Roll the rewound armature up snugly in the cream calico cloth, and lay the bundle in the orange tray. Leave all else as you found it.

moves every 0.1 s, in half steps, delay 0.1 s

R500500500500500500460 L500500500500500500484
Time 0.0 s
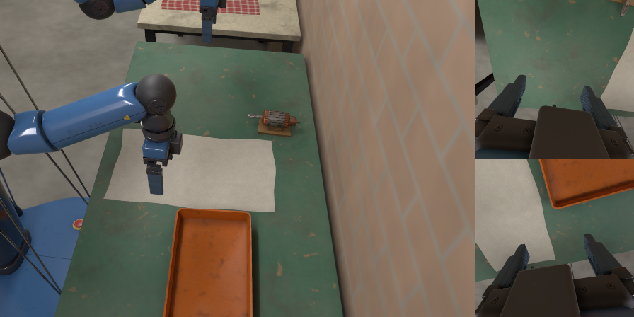C548 R475695408500600500491500400094e399656394 L496681537500600499491499400094e425648512

R494498500499492498460 L508500491499500496500
R485494500499480498460 L522502481499500490500
R479494500497470497460 L538506466499500484500
R475494499496466495460 L552510449500500477500
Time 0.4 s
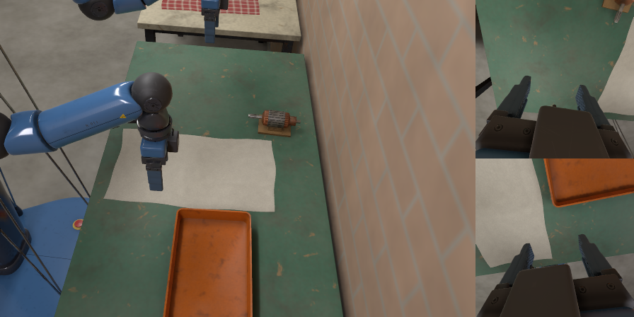C548 R473694408501600500501500400070e397656394 L500682534505600499491499400078e424648511

R474492497497466497465 L564512440498500471500
R475492499497464497500 L570512434497500470500
R475494501499464496500 L572512433497500470500
R475494501499466496500 L572512433497500468500
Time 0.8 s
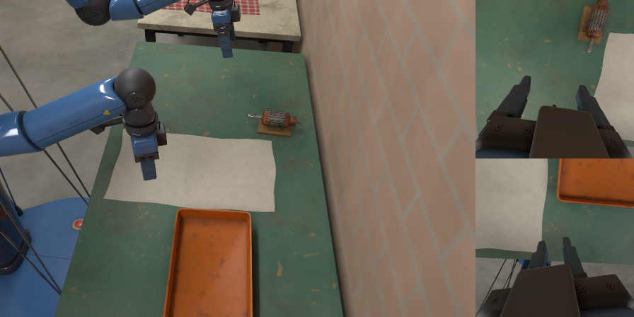C548 R467692407505600498528497404028e391658393 L514685520526597498491500400078e423649506

R477492500496466495500 L572512433497500468500
R475492499496464495500 L572510433499500467500
R475492499497464497500 L572510433499500467500
R475494501497466497500 L569510436497500468500
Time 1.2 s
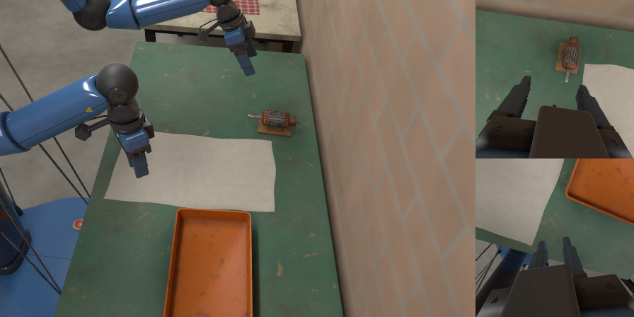C548 R462691407509600498553494415028e384659392 L530687506548588496491500400078e423650501

R475494501497466497500 L559506445498500471500
R475492499497464497500 L544504458498500480500
R475492499498464494500 L528502473498500486500
R475492501498466494500
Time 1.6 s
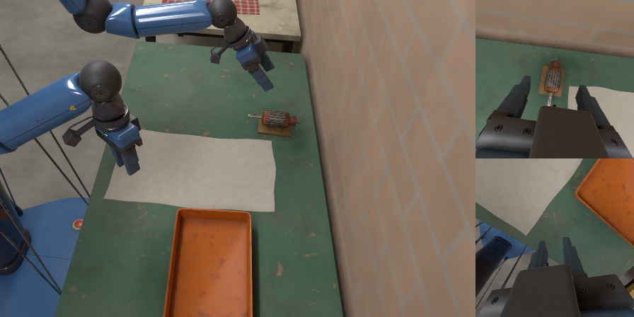C548 R457689407513599499574490433028e377659391 L542689494563578495492500400078e425649498

R475492501497466497500 L500500500
R475494501497466497500
R476494503497466497500
R475492501497464497500
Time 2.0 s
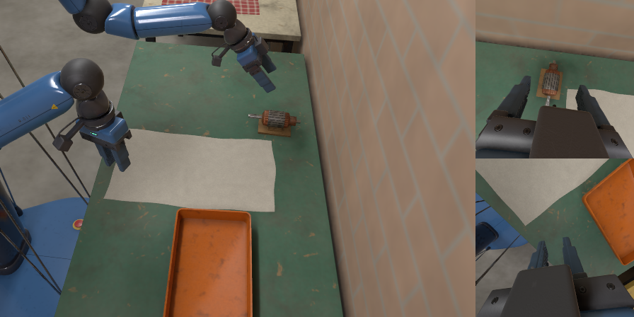C548 R451688408516599501588486455028e370659389 L542689494564576495492500400078e425649497

R475492501496464495500
R475494501498466494500
R475494501499466496500
R475492501497466497500
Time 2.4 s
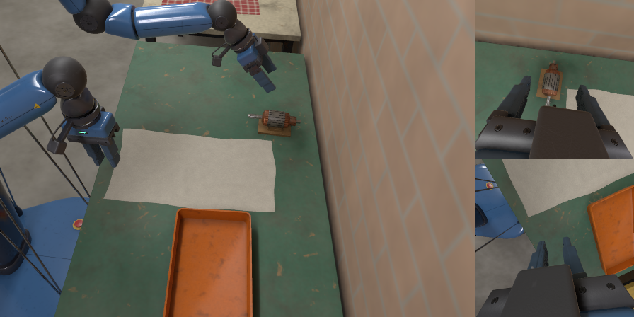C548 R446686408519598504596482481028e363659387 L542689494564577495492500400078e425649497

R482494501497476497500
hold
hold
hold
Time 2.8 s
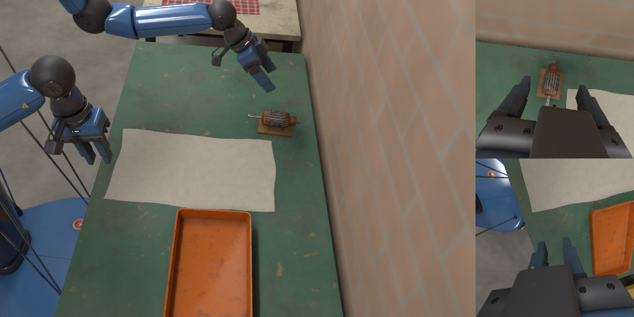C548 R443685408521598505598480495028e359658386 L542689494564577495492500400078e425649497

hold
L500500500
R500510500e500510500 L500508500e500510500
R500524500e500526500 L500524500e500524500
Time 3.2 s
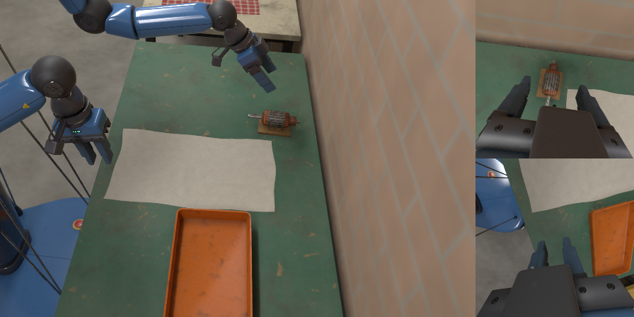C548 R443686408520598505598480495028e359658386 L542689494564576495492500400078e425649497

R500538500e500536500 L500538500e500538500
R500548500e498540499 L500548500e500542500
R500550500e496540499 L500550500e500542500
R500542500e498540501 L500542500e500540500
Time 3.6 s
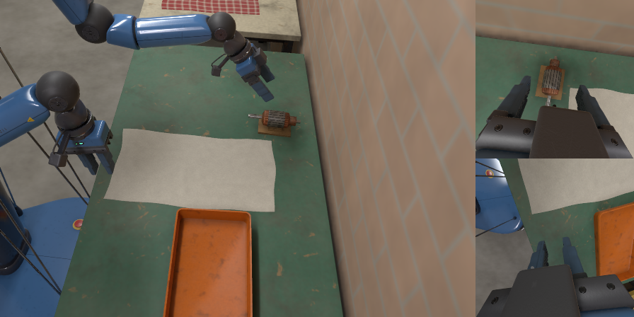C548 R443695408520598505598480495028e359665386 L542699494564577495492500400078e425657497

R498538499e500540500 L500538500e500540500
R498538501e500540500 L500538500e500540500
R500540500e500540500 L500540500e500540500
R500538500e502540501 L500538500e500540500
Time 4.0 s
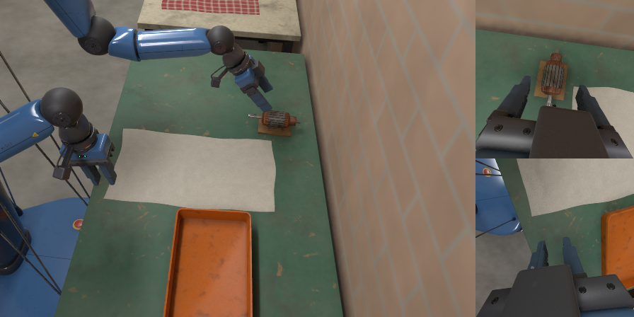C548 R443704408520598505598480495028e358674386 L542708494564577495492500400078e425666497

R500532500e504542501 L500532500e500540500
R500520500e507536502 L500520500e500534500
hold
hold
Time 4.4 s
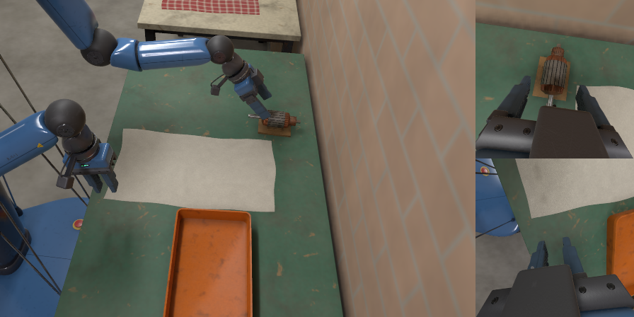C548 R443710408520598505598480495028e359683386 L542714494564576495492500400078e425674497

hold
hold
hold
L512516499
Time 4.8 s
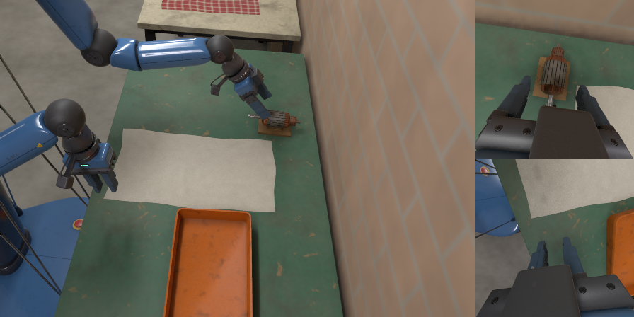C548 R443710408520598505598480495028e359683386 L542714494564576495492500400078e425674497

L525532499
L533538499
L535538498
L531536499
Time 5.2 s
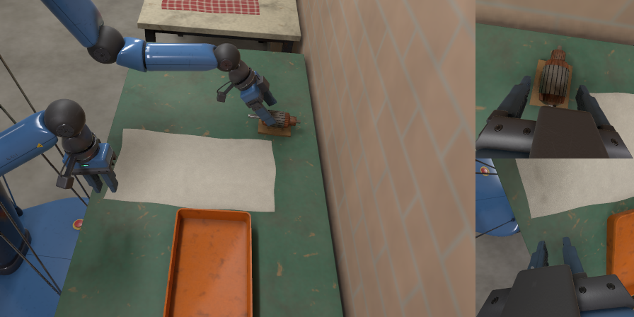C548 R443710408520598505598480495028e359683386 L548721494564577495492500400078e429672497

L525532499
L515518500
L504504499
hold
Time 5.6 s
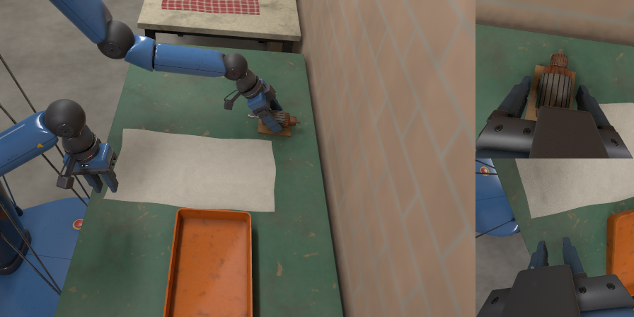C548 R443710408520598505598480495028e359683386 L553727494564577495492500400078e436667497

L498498501500500500460
L500500500500500500460
L500500500500500500460
hold
hold
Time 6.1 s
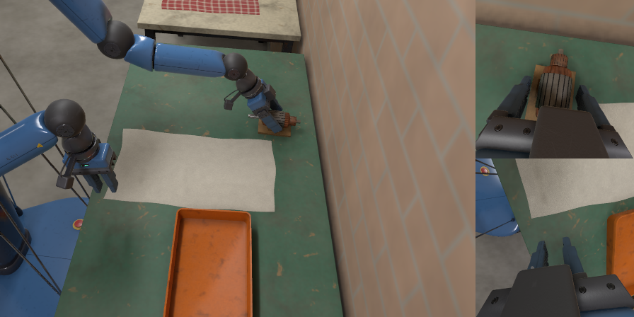C548 R443710408520598505598480495028e359683386 L553727494564577495492500400078e436667497

L500500500500500500460
L500500500500500500460
L500500500500500500490
L500496500500500500490
L500484500500500500490
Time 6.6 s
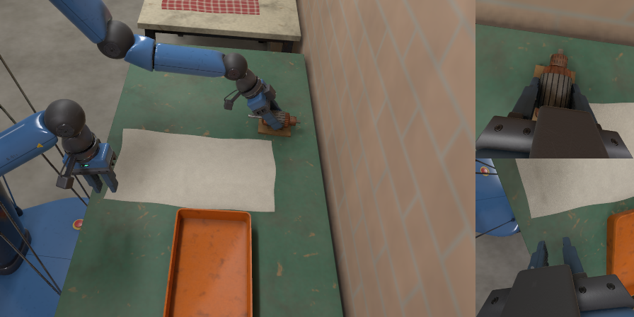C548 R443710408520598505598480495028e359683386 L553727493564577495492500400052e436667497

L500468500
L495448497
L485438492
L485446490
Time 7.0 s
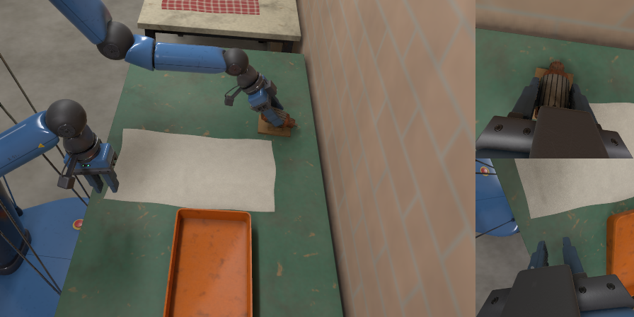C548 R443710408520598505598480495028e359683386 L552722493564577495492500400052e435668497

L487458491
L494474493
hold
L500492500
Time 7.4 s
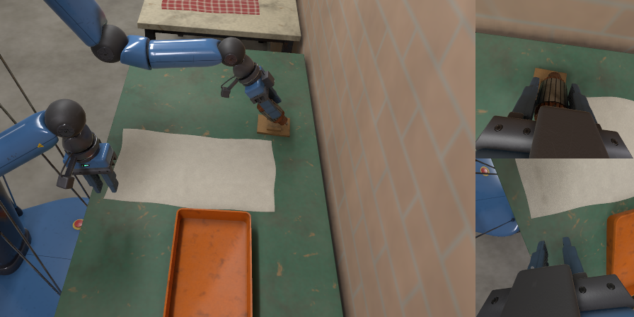C548 R443710408520598505598480495028e359683386 L550714492564577495492500400051e432670496

hold
hold
hold
L496490499
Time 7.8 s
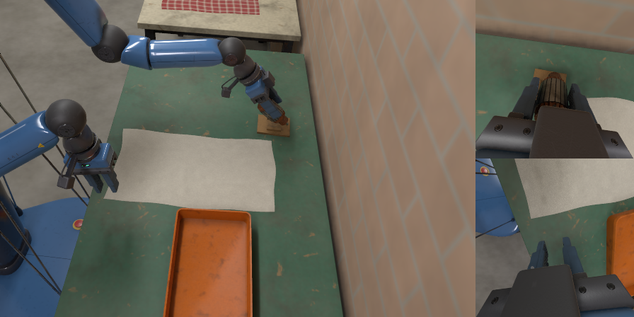C548 R443710408520598505598480495028e359683386 L550714492564577495492500400051e432670496

L496490499
hold
hold
L480492487500510500500
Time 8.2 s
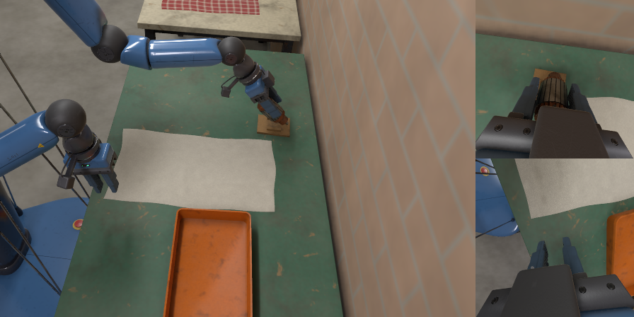C548 R443710408520598505598480495028e359683386 L550713492564577495492500400051e432670496

L464492475500522500500
L451494469499530498500
L446494464499534498500
L441494463500536500500
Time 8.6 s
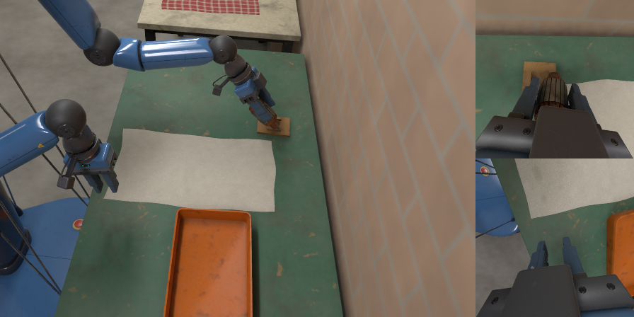C548 R443710408520598505598480495028e359683386 L542713486562577483474500403051e426673497

L441494461500536500500
L441496461502536499500
L441496461500536500500
L441494463500536500500
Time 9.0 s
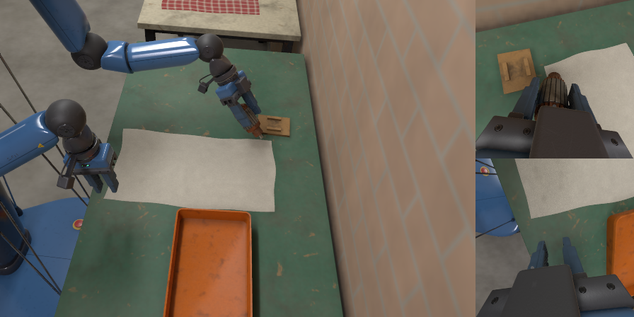C548 R443710408520598505598480495028e359683386 L529713478555577467449500414051e418678497

L439496464500536500500
L439496464500536500500
L439494464500536500500
L439494464500536500500
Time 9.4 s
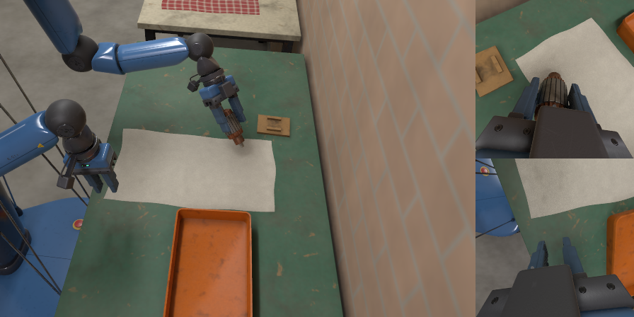C548 R443710408520598505598480495028e359683386 L516713470544577454428500431051e412680497

L439496464500536500500
L437496462500538500500
L437496462498538501500
L437496464498536501500
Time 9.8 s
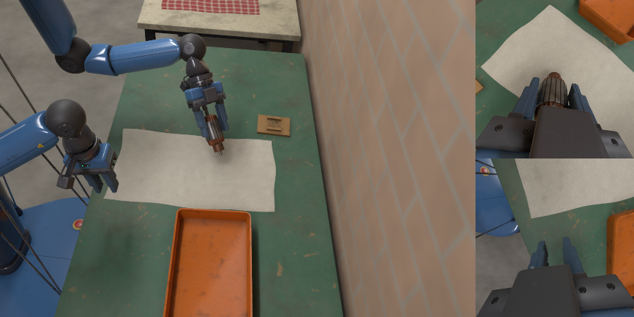C548 R443710408520598505598480495028e359683386 L503713461530577443411500454051e407681497

L438496466500536500500
L440494466500536500500
L440496466500536500500
L442500471500536500500
